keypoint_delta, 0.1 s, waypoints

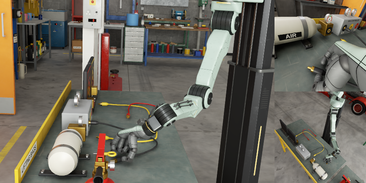R -43 624 1325, -33 90 -28, -65 0 76, 20, tips 22 29 128, 23 83 130, 8 53 89, -13 48 79. Base. Camera 632, 1 25 97, 100 -5 0

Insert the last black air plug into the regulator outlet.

R499512498495500503501500497t500500500i500500500m500500500r500500499 B500500500
